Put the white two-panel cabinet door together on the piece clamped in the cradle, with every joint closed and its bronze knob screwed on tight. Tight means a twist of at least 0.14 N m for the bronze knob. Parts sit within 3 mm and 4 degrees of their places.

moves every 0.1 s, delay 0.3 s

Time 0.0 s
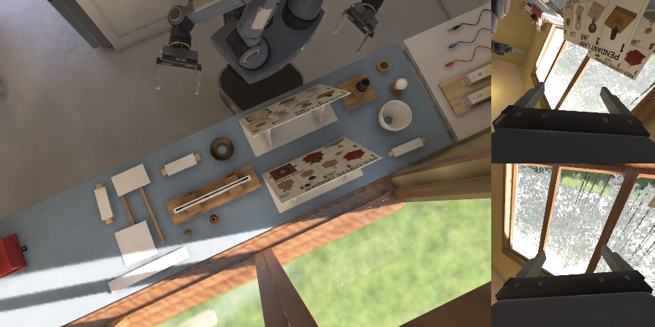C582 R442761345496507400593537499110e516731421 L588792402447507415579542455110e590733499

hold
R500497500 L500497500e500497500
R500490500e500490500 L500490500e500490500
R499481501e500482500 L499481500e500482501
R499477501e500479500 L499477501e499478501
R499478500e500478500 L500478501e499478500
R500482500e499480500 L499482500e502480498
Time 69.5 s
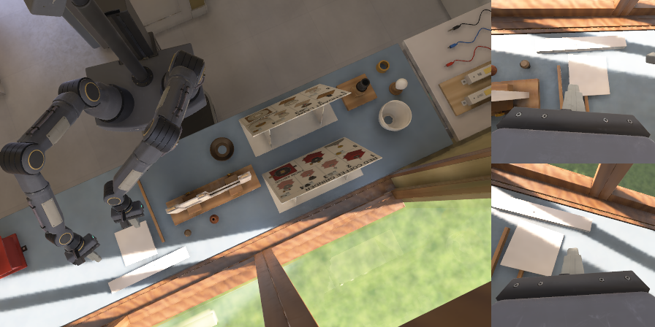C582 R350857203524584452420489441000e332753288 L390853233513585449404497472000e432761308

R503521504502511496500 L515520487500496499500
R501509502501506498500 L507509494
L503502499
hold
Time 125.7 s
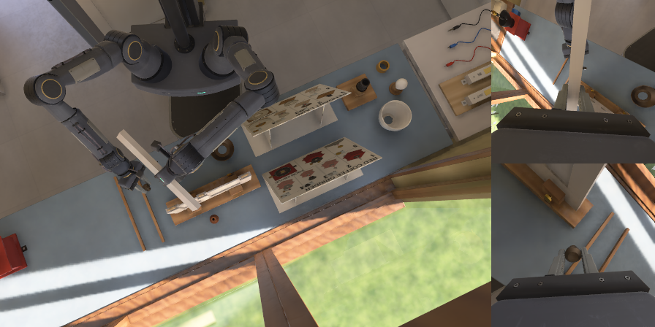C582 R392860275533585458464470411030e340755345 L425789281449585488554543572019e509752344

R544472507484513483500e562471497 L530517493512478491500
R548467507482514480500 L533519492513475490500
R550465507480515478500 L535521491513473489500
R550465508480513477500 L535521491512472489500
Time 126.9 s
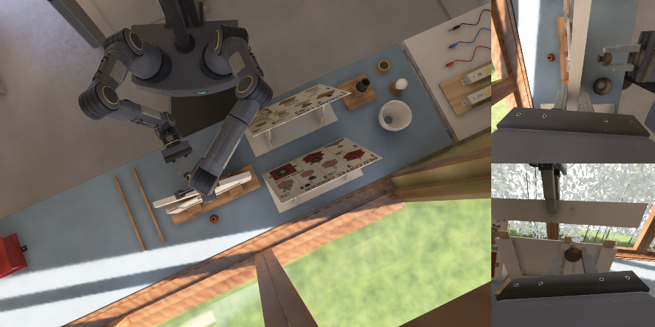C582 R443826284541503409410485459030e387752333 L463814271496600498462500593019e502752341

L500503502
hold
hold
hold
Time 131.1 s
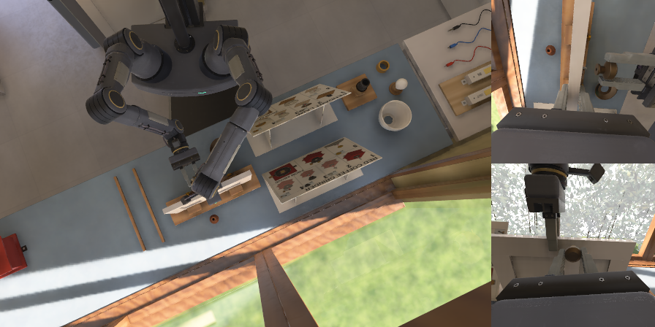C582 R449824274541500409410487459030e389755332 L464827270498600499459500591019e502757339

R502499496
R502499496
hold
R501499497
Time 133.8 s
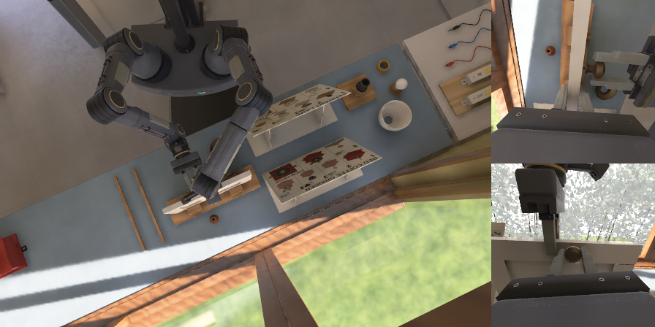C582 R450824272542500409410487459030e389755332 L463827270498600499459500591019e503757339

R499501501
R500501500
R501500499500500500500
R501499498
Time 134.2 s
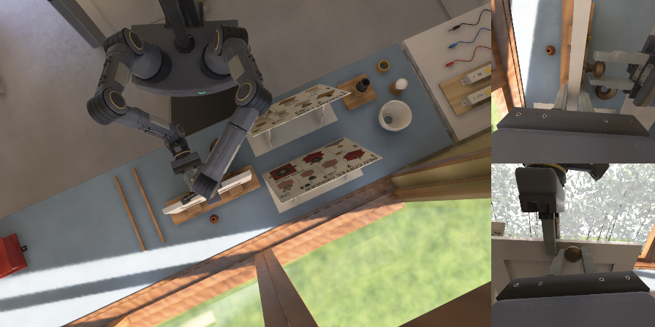C582 R450824272542500409410487459030e389755332 L463827270498600499458500591019e502757339

R501498499
hold
hold
R500499500508500481500
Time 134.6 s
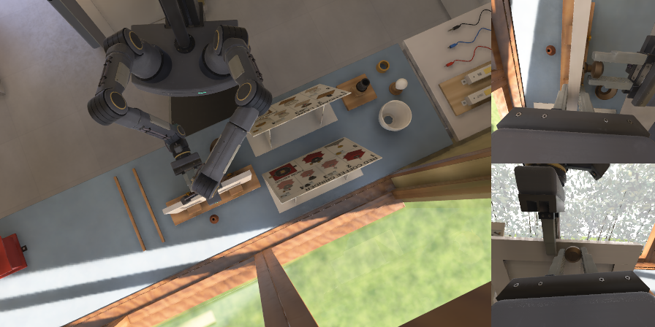C582 R451824271542500409410487458030e389756332 L464827270498600499458500591019e502757339

R500499499517500462500
R499499499520500454500
R500500500521500453500
R500500500520500454500
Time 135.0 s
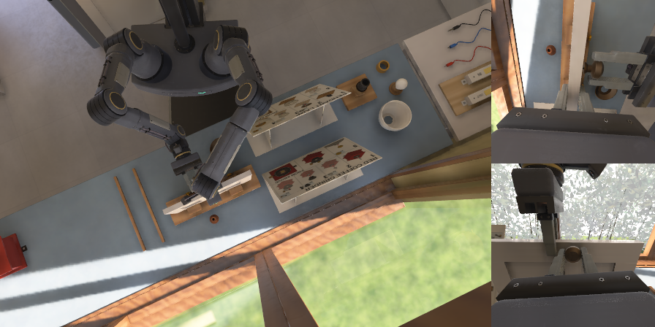C582 R451824271542500409409507458030e384758330 L464827270498600499458500591019e502757339

R500500500521500452500
R500500500520500453500
R500500500521499453500
R500500500520499454500e470538496
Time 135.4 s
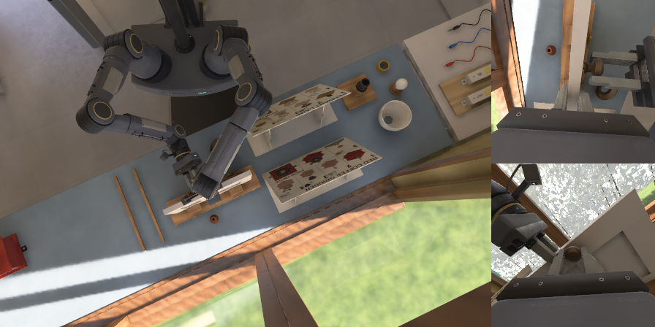C582 R451825271541500409438573472030e372769325 L464827270498600499458500591019e503757339

R500500500521500453500
R500501500521500453500
R500501500521500453500
R500501500521500453500
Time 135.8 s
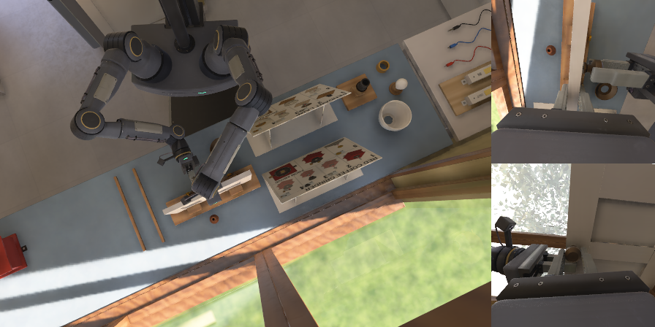C582 R451825271542500409500600499030e360784323 L464827270498600499458500591019e502757339

R501501500521500453500
R501501500521500452500
R501501501519500456500
R501501501512500473500
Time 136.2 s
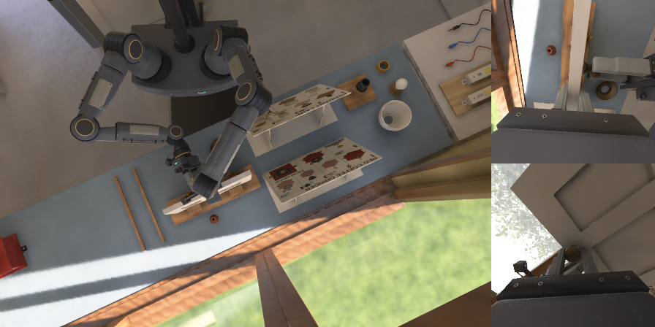C582 R451824271542500409563573528030e351804324 L464827270498600499458501591019e503757339

R501501500505500489500
hold
hold
R500499501500500500500
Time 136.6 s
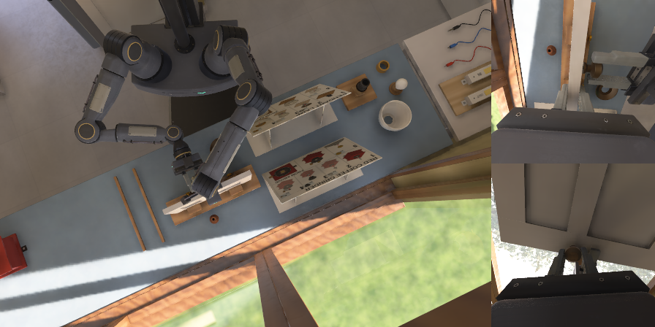C582 R451824271541499409588527540030e349817327 L464827270499600499458501591019e503757339

hold
hold
hold
R500499501
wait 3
R500499501
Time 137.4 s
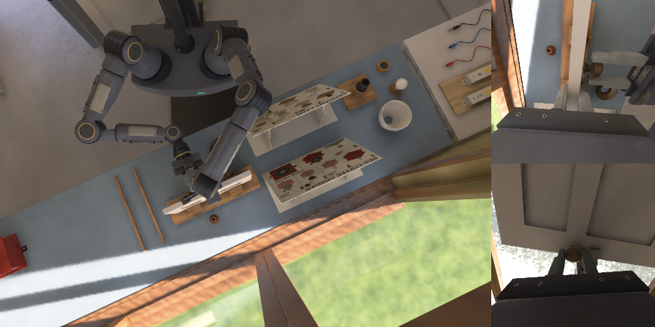C582 R451824271541500409588526540030e349817327 L464827270498600499458500591019e502757339

hold
hold
hold
hold
R500499501500500500515
R500499501500500500510
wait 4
R501500501496500509500
R501501500487500528500
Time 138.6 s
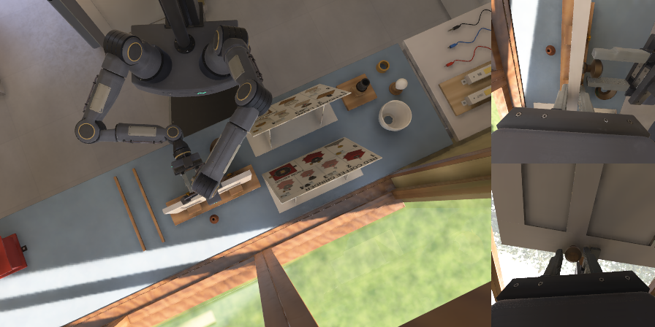C582 R451824271541500409588526540040e349817327 L464827270498600499459500591019e502757339

R501501500481500544500
R501500501478500550500
R501499501478500551500
R500499501479501549500
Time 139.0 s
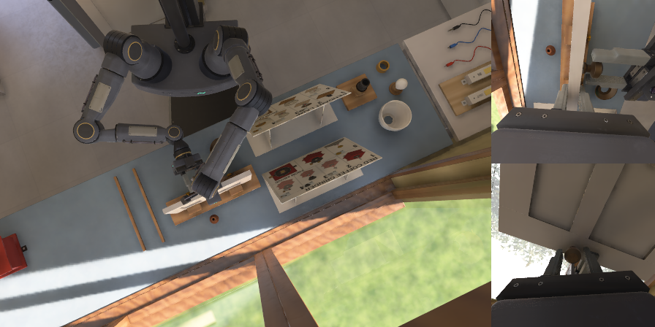C582 R451825271542500409572561533040e351806325 L464827270498600499459500591019e503757339

R500499501479501549500
R500499501479500549500
R499499501479500549500
R499499501478500550500
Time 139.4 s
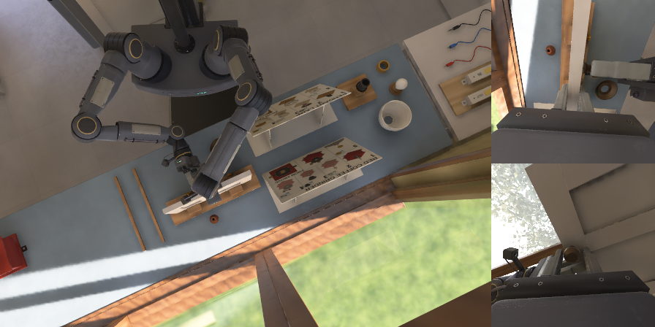C582 R451825271541499409508600503040e361784323 L464827270498600499459500591019e502757339

R500499501478500549500
R500499501478501550500
R500499501479501549500
R500499501478501550500
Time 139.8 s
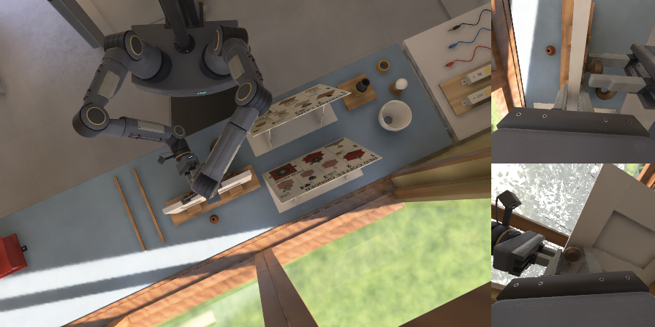C582 R451825271542499409440575471040e373767326 L464827270498600499459500591019e502757339

R500500502479501549500
R500499501478501550500
R500499501478500550500
R500499501479501549500
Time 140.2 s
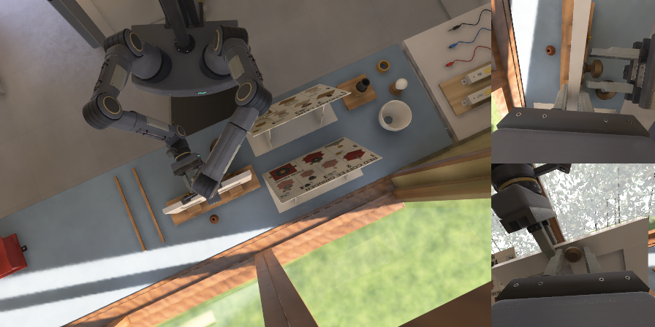C582 R451825271542499409409505458040e388757331 L464827270498600499459500591019e502757339

R500499502478501550500e533491515
R500500502478501549500
R499500501478501549500
R500499501479500549500
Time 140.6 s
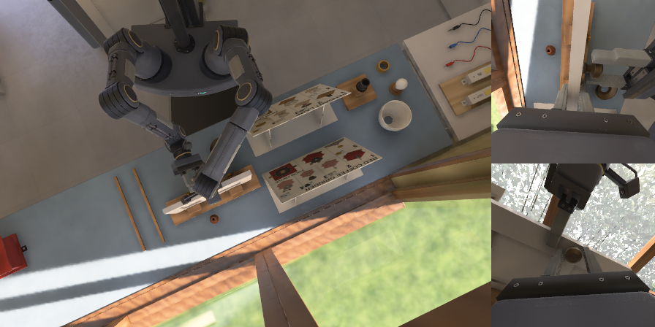C582 R451825271542500409434431470040e402751337 L464827270498600499459500591019e502757339

R499499501479500549500
R499499501478501550500
R500499501477501550500
R500499501478501549500
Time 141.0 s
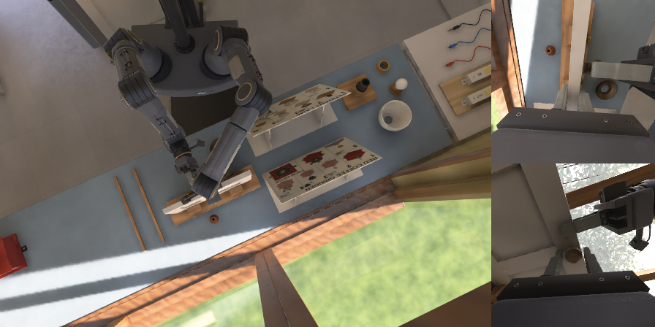C582 R451825271542500409499400500040e417750346 L464827270498600499459500591019e502757339

R499499501478501549500
R499499502478500550500
R500499502482500541500
R499499501490501521500
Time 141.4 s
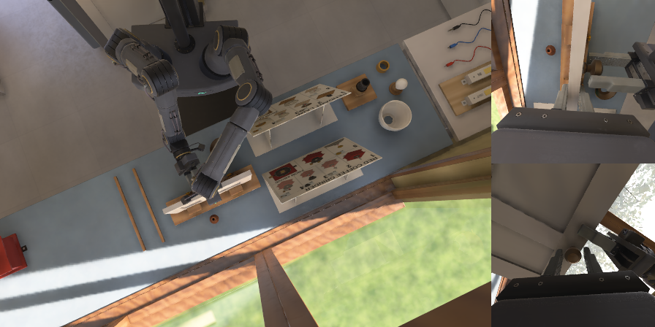C582 R451825271542500409566431530040e435754356 L464827270498600499459500591019e502757339

hold
hold
hold
hold
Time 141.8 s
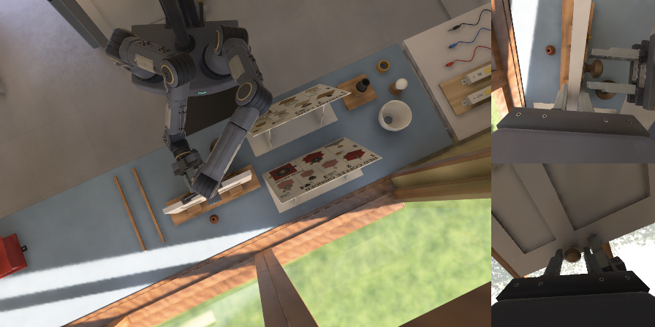C582 R451824271542500409586466539040e443758363 L464827270498600499459500591019e502757339

R500499501500500500460
hold
hold
hold
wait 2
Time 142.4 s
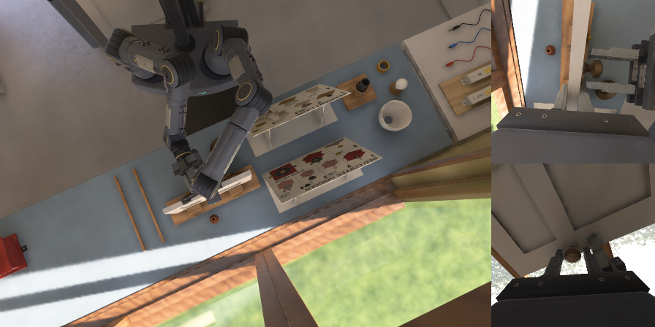C582 R451824271541500409585466539033e443758363 L464827270498600499459500591019e502757339

R500499502501500497500e495498495
R499500502508500481500
R499500501517499462500
R499500501521499452500
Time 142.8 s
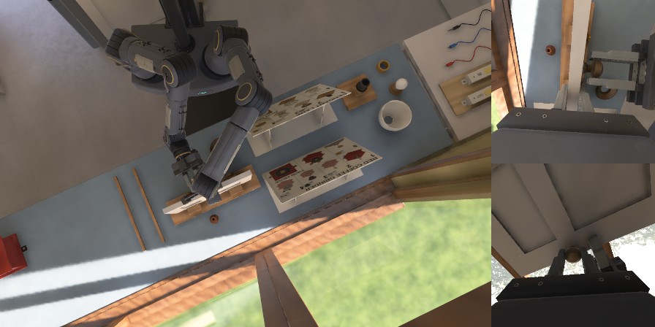C582 R451825271541500409585464539030e442758362 L464827270498600499459500591019e502757339

R500500501522499451500
R500500502522499451500
R500500502522500451500
R500499501522500451500
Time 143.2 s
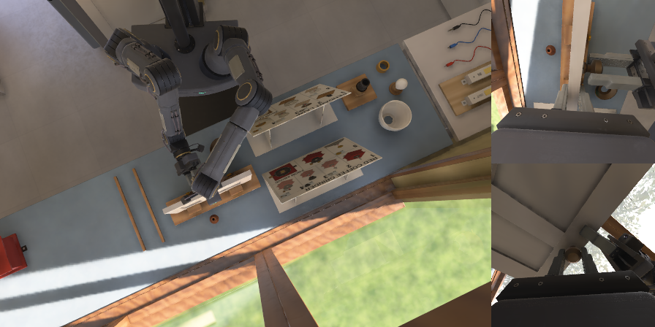C582 R451825271541500409544413521030e428751352 L464827270498600499459500591019e502757339

R500499501522499451500
R500499501522499450500
R500499502521500450500
R500499502522500450500
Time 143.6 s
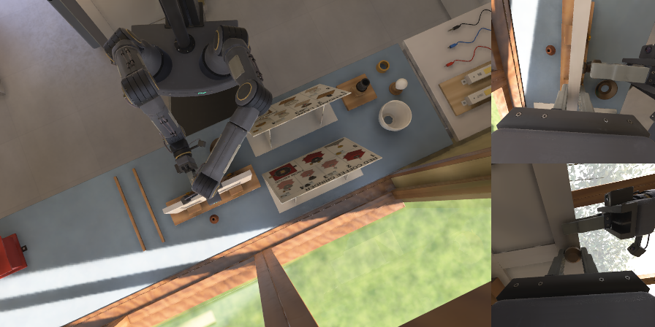C582 R451825271541500409473404488030e412750342 L464827270498600499459500591019e502757339

R500499501522499450500
R500499501521499450500
R500499501521500451500e463517484
R500499502521500451500
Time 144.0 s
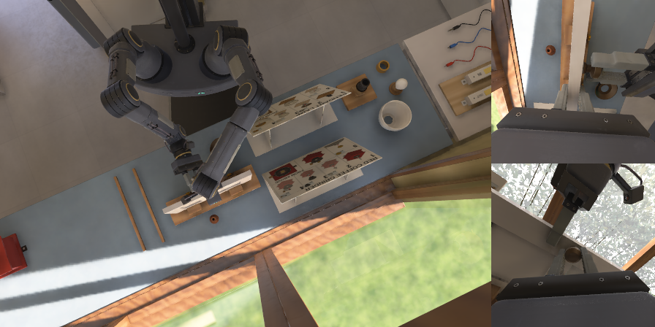C582 R451825271541500409418456463030e397753335 L464827270498600500459500591019e502757339

R499499502522499450500
R500499501522499449500
R500499501521499451500
R500499501521499450500
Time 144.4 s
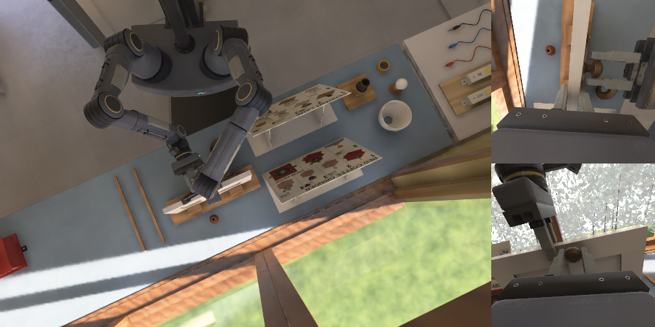C582 R451825271541500409415535461030e381761328 L464827270498600500459500591019e502757339

R500499502522499449500
R500499502521500450500
R500499502521500451500
R500499501521499450500
